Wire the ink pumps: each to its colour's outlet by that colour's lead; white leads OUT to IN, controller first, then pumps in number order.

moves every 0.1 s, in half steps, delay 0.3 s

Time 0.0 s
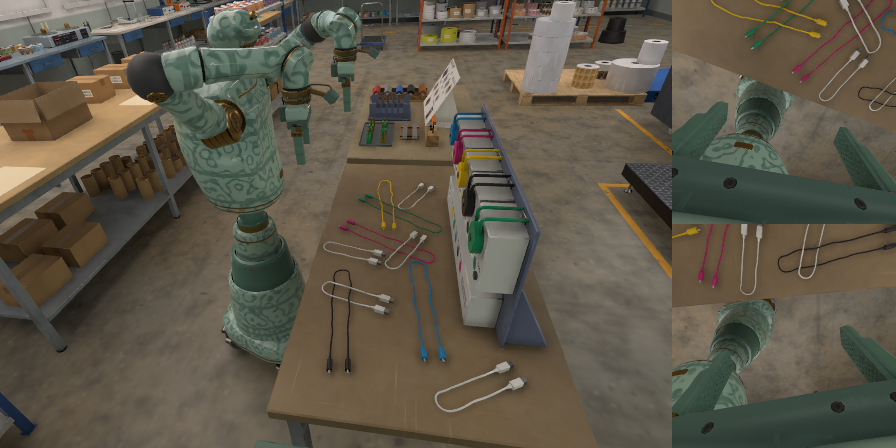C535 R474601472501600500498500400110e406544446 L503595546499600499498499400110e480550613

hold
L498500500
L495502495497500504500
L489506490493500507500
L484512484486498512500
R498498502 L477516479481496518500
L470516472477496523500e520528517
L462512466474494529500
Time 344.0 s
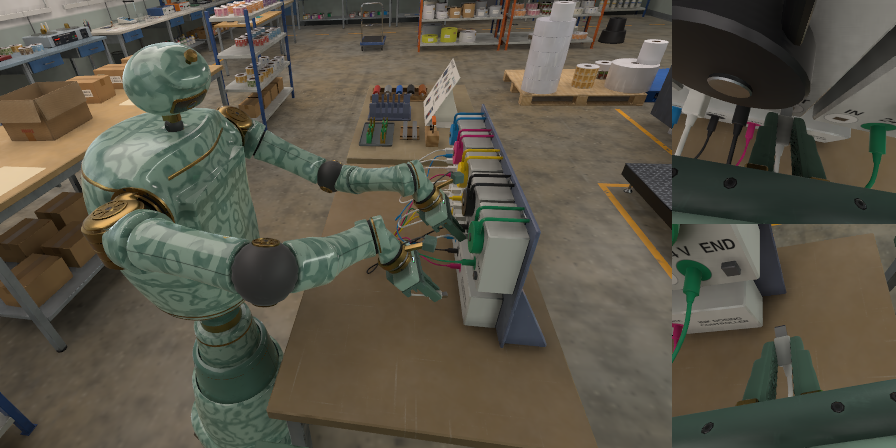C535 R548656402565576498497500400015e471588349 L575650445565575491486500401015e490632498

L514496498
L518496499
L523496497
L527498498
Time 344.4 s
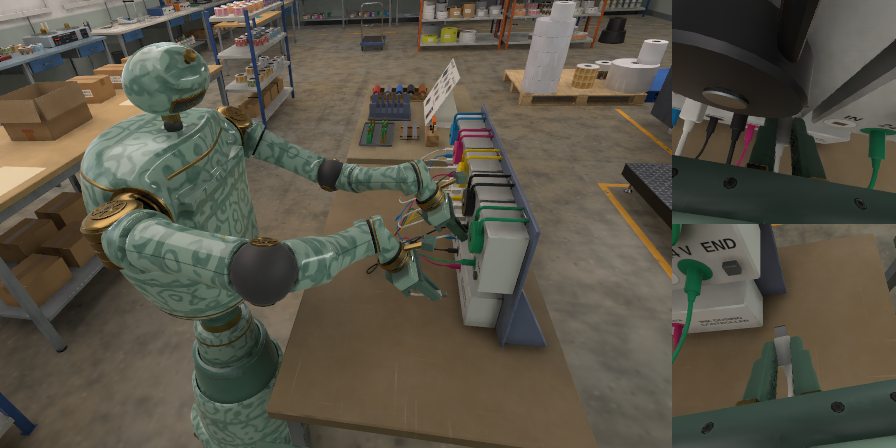C535 R548656402566576498497500400015e471588349 L576650445564576491486500401015e490631497

L529498498
L529498498
L529496498
hold
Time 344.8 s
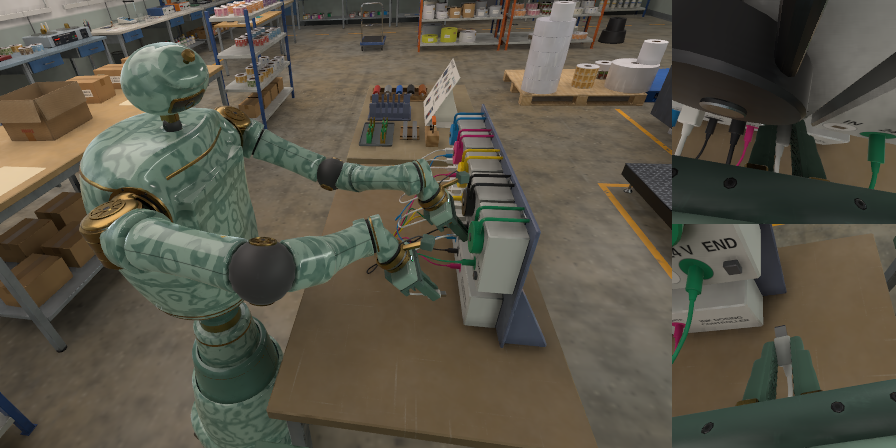C535 R547656402566575498497500400015e471588349 L577650445564576491486500401015e491630495

L508506497500500500500
hold
hold
L510506497
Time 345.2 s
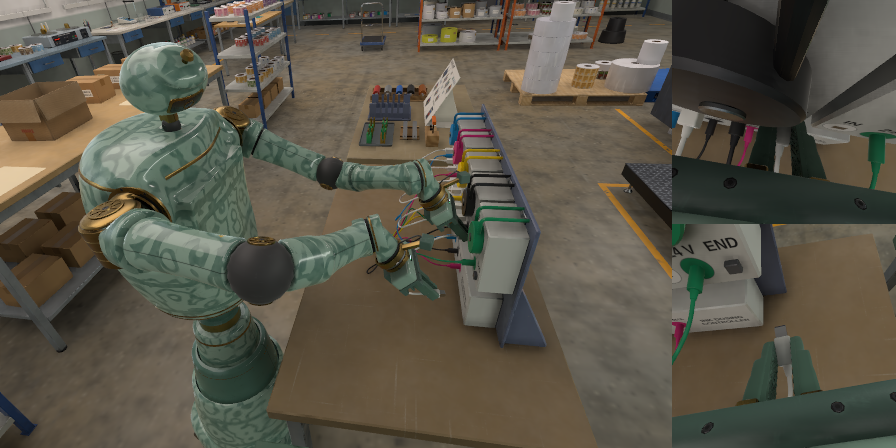C535 R547656402566575498497500400015e471588349 L577650445563577490485500401015e491629495

hold
hold
L504502499
hold
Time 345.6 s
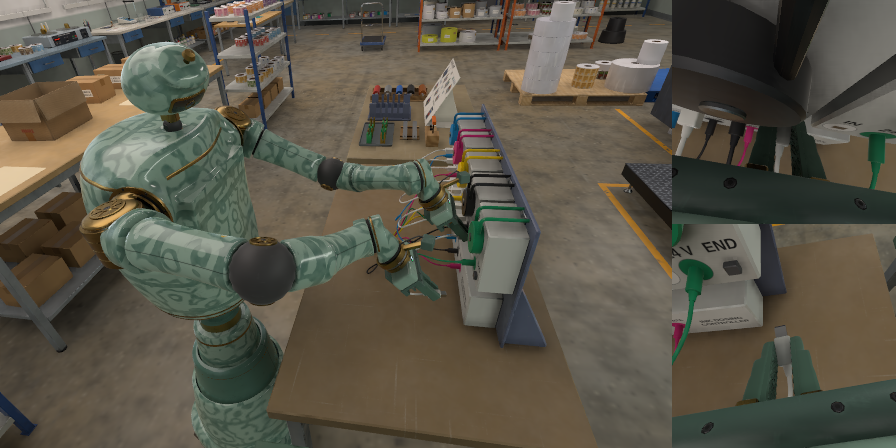C535 R548656402566575498497500400015e471588349 L577650445564577490485500401015e491630495

hold
hold
L500500500
hold
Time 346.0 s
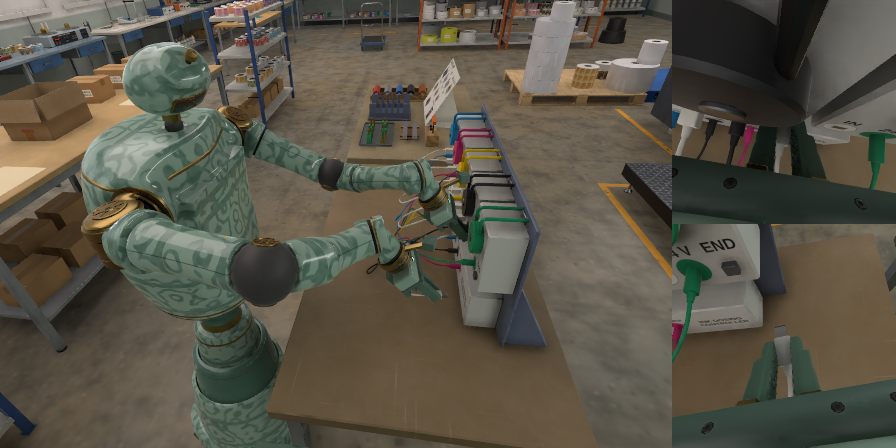C535 R548656402565576498497500400015e471588349 L577650445564577490485500401015e491630496

hold
hold
hold
L504504499499502504517
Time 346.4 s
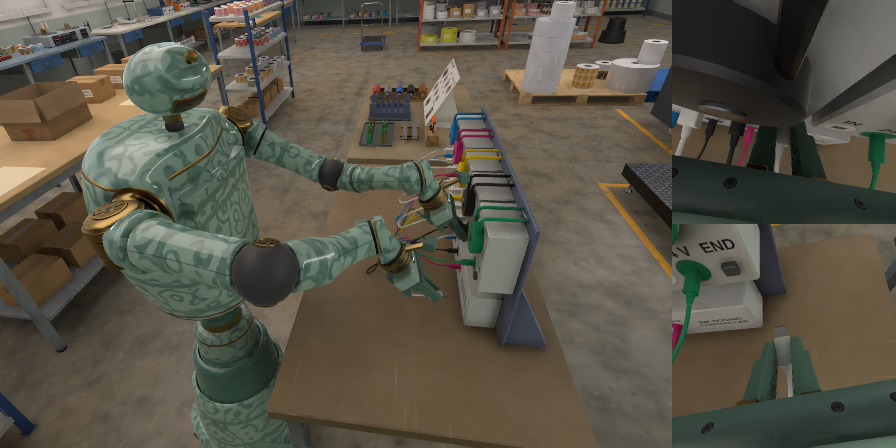C535 R548656402565576499497500400015e471588349 L577650445564576490485500401015e491630496

L506506497501502506500
R497498492 L504504501
R497496481500502500500 L501498506
R490488456500506500500 L487482508
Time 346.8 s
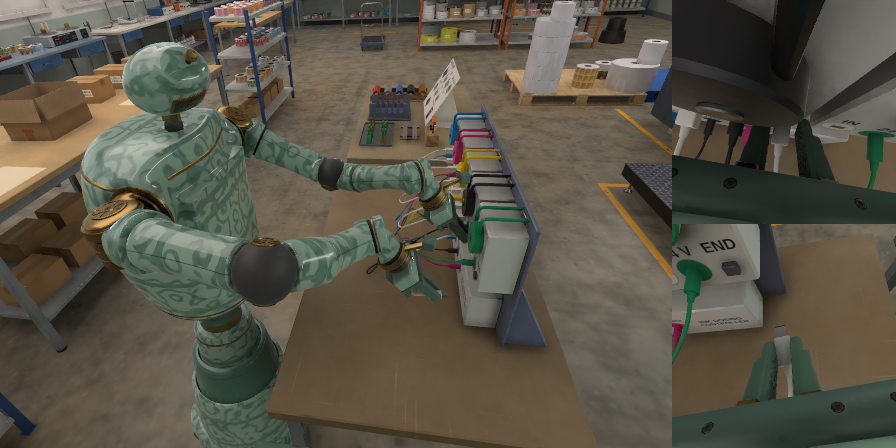C535 R548656402566576498497500400015e471588349 L577650444562577489484499401031e491630496

R480476441500508500500 L468464510
R479466463500512500500 L440454510500500500500
R485464508500514500500 L419456515500502502500
R501468565498512500500e528472557 L413468530498510502500e476544541
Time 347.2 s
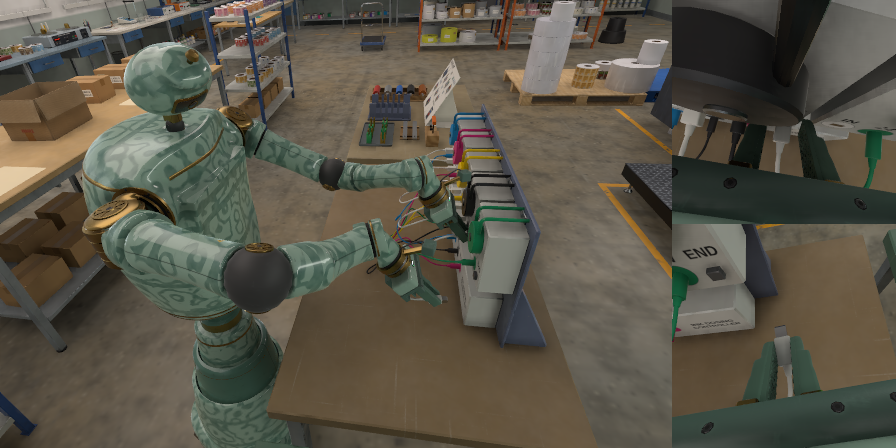C535 R547655395566575497495500400015e469587345 L576648445561578490484499401032e491629495

R512474601498508500500e542478587 L412478548498522500500e473546565
R520480618498506500500e544486603 L420492569498538500500
R524486616500504500500 L426502582498552500500
R535490612 L427508589496560499500
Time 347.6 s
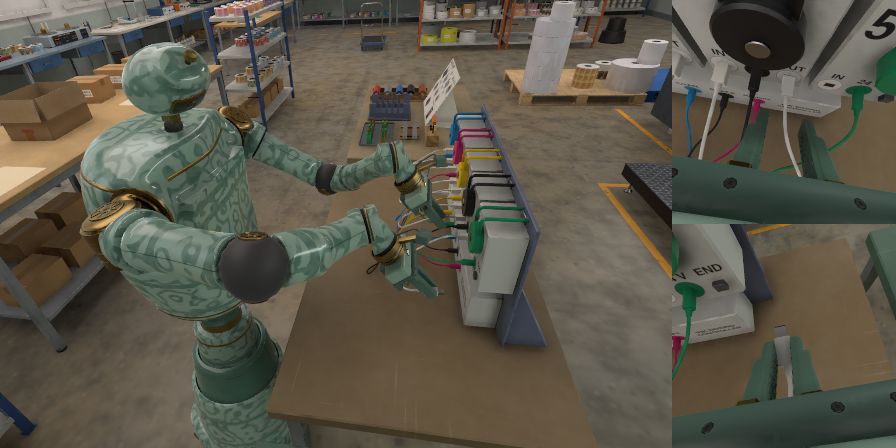C535 R545648400565575491486500401015e469582346 L559640450561578486479499402032e488636501

R544496603 L427508591496558499500e437520620
R552506578500500498500 L429506585496552499500e435512604
R556514548 L433504575496546499500e439504588
R555518522 L453502550498532502500e457498559
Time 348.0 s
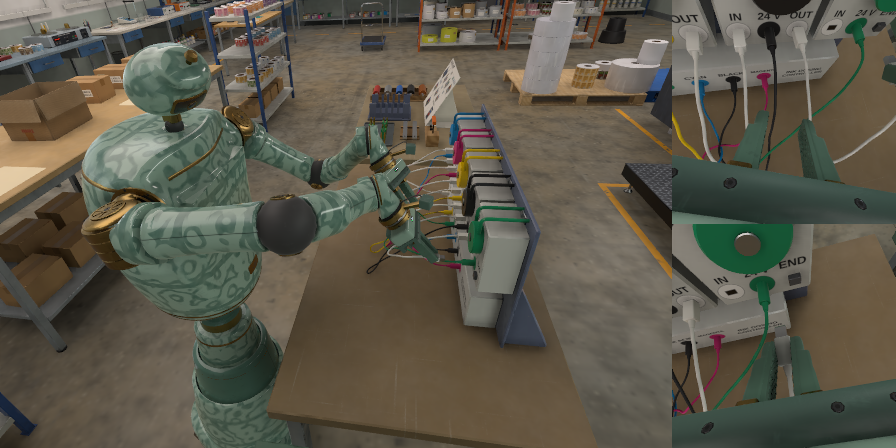C535 R551646424564576489484500401015e477582368 L544640466554576464446498416032e479644524

R552518505 L474500527500518502500
R537514497 L489500509500508500500
R521508497
R508502497
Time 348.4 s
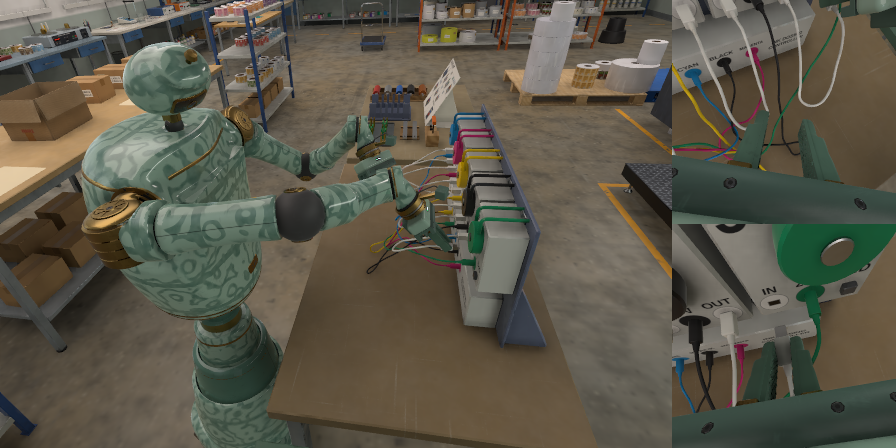C535 R562649434564576489483500401015e480589386 L532641479542575450425498434032e467646542

hold
hold
hold
hold
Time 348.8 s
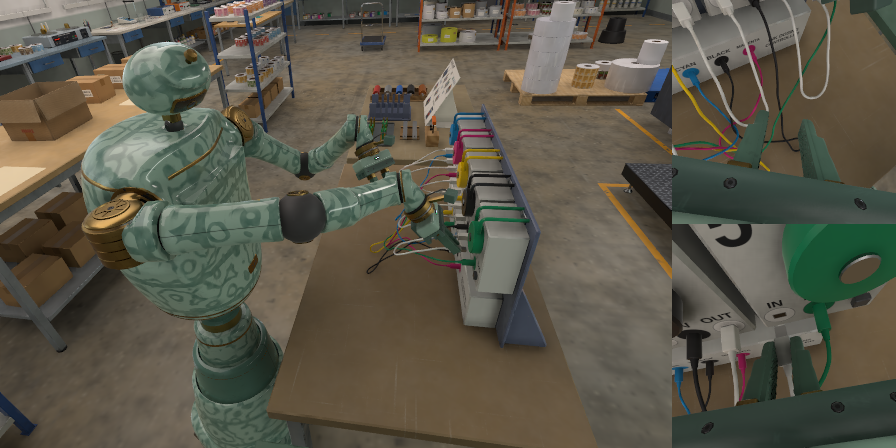C535 R566651434565576489484500401015e479593390 L531641480541575449423498436032e465646543

R500498498
L500500502
hold
L500498500
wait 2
R502500498
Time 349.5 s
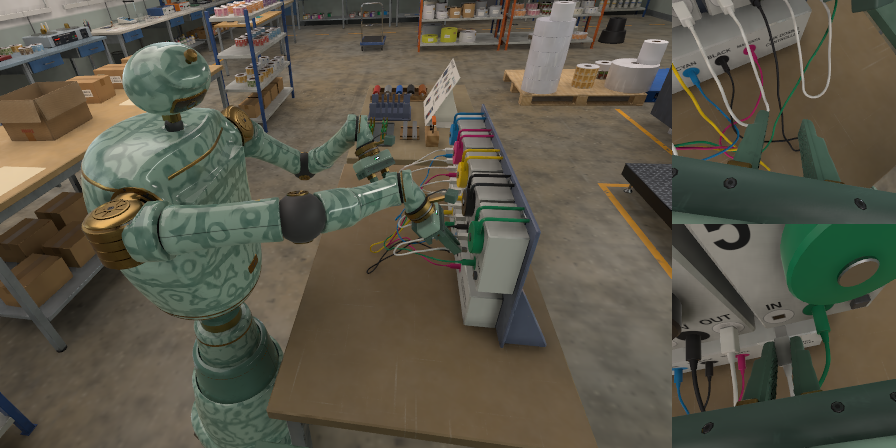C535 R566651433565576489484500401015e479594390 L531641480541575449423498436032e465646543

R504502499500498502500
R508502501
R508500499
R508500499502500500500
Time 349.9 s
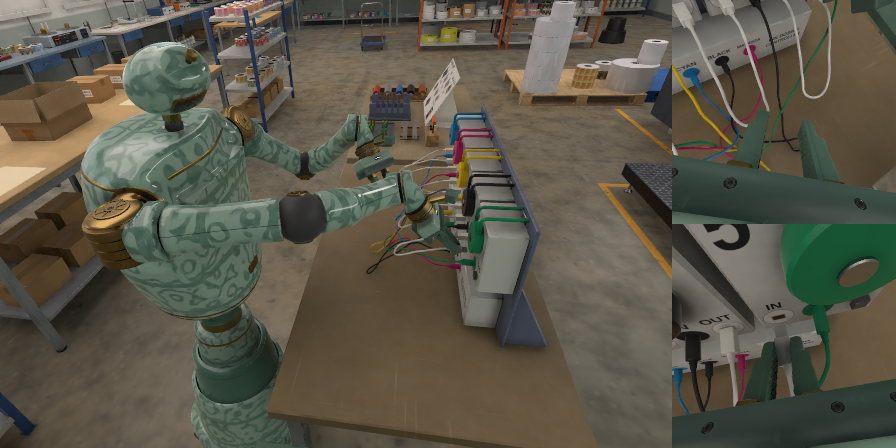C535 R567651433565576489484500401015e479594390 L531641480541575449423498436032e465646543

R510498497
R510498497500500500500
R508498497
R508498499
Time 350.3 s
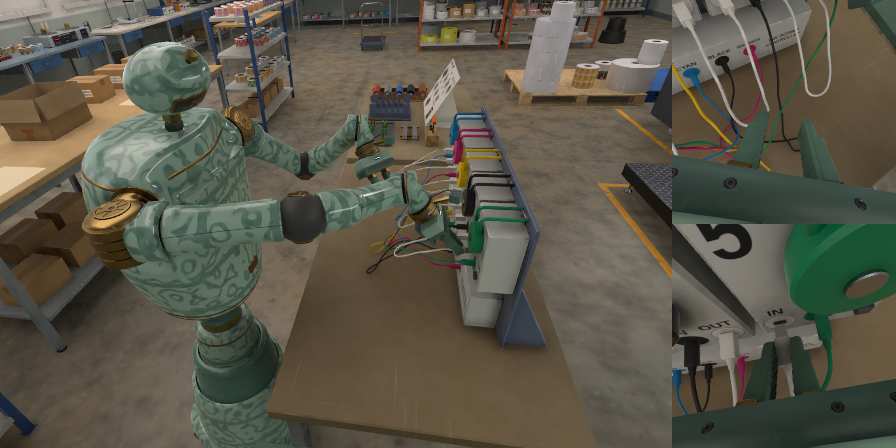C535 R569651433564576490485500401015e479595392 L531641480541575449423498436032e465646543

R510496497
R512496498
R514498498
R514496498
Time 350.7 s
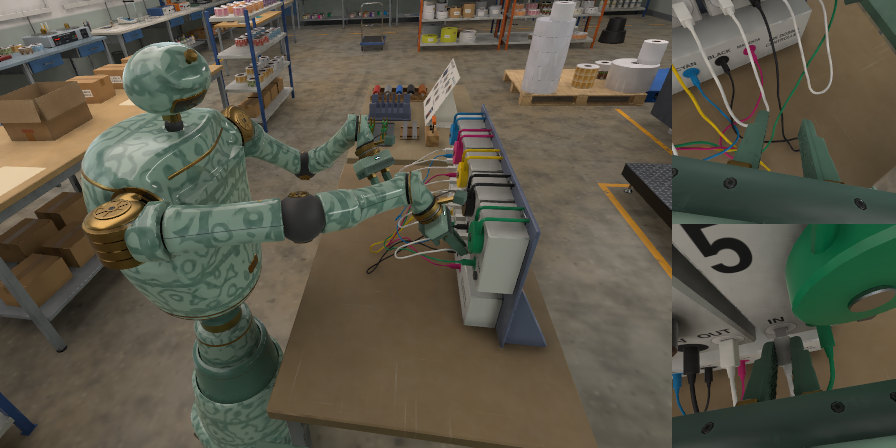C535 R570651433563577490485500401015e479596394 L531641480541575449423498436032e465646543

R517496496
R521496495
R525496495
R529496494
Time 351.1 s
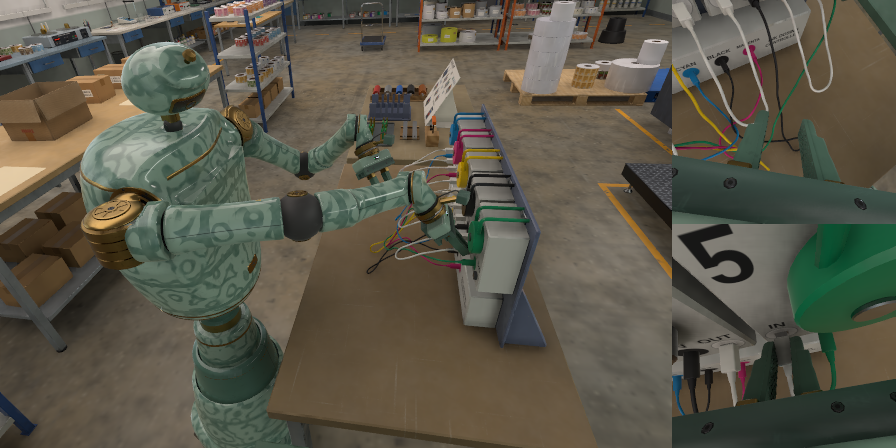C535 R572651432563577490484500401015e478598397 L531640480541575449423498436032e465646543

R531496494
R531496492
R508506501500500500500
hold
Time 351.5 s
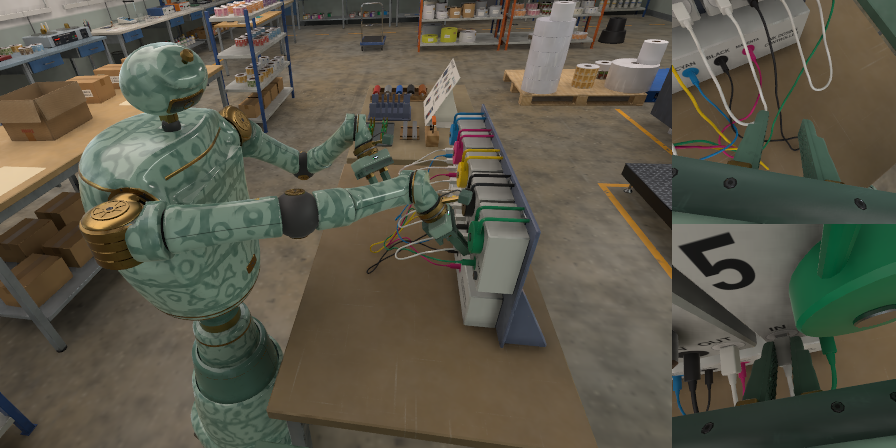C535 R572651432561578490484500401015e477600402 L530640480541575449423498436032e465646543

hold
R499508504500500502500
hold
hold
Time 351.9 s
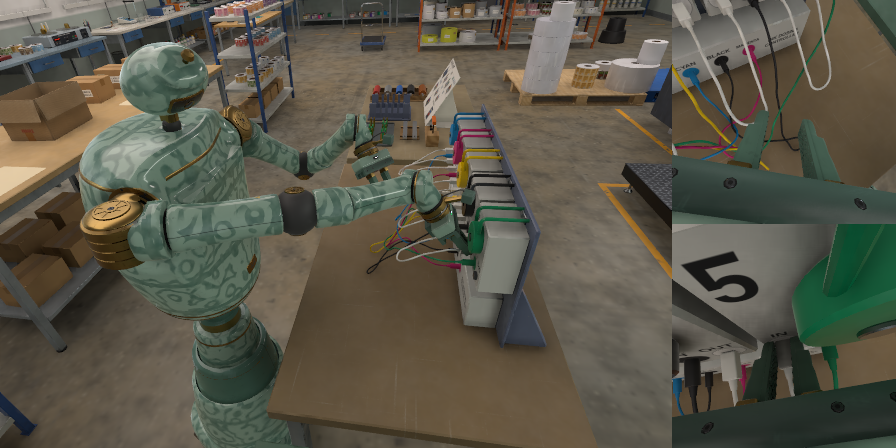C535 R573651432561578490484500401015e477600405 L531640480541575449423498436032e465646543

R502500500500500500500
hold
hold
hold
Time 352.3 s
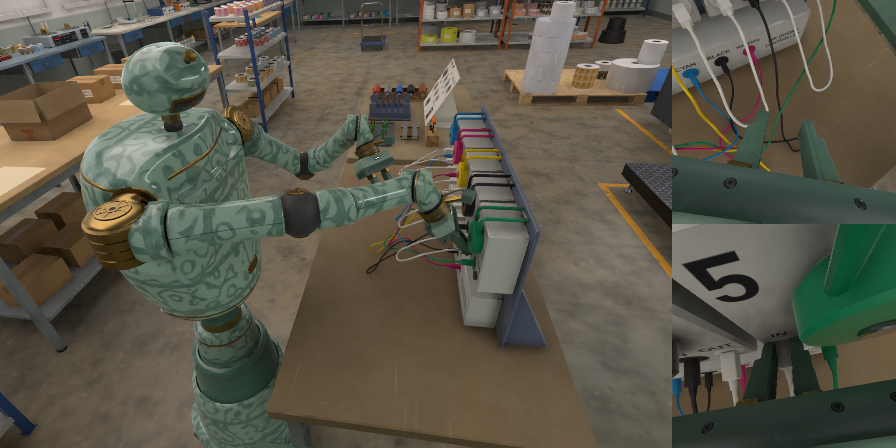C535 R573651432561578490484500401015e477599403 L531641480541575449423498436032e465646543

R500500500
hold
hold
hold
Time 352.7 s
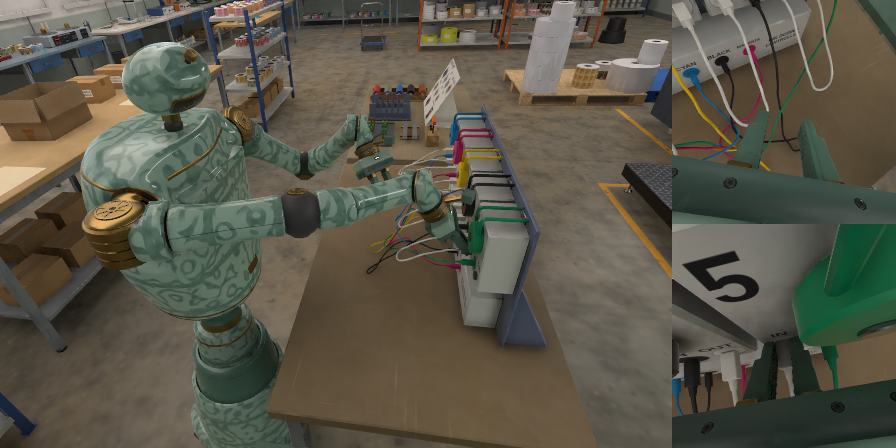C535 R573651432561578490484500401015e477599402 L531641480541575449423498436032e465646543

R498502502501500504517
R496506501501500508500
R494502501
R492492503
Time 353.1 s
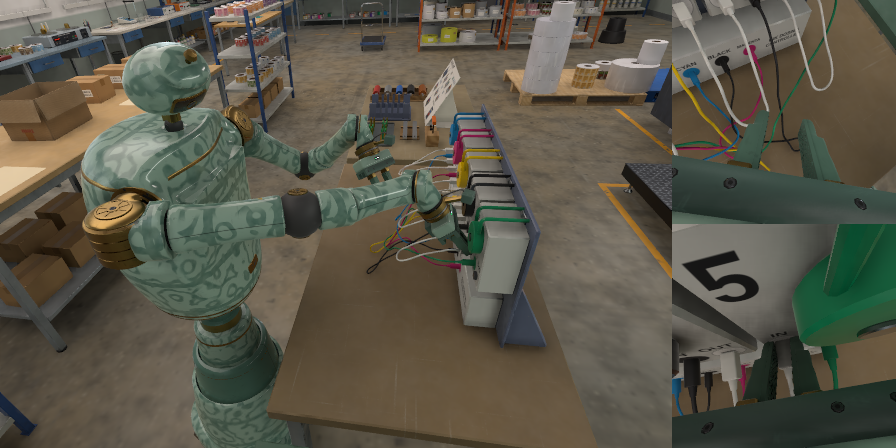C535 R573651432561578490484500401015e478599401 L531641480541575449423498436032e465646543

R484478502
R471466504
R454460508502502500500
R438458511
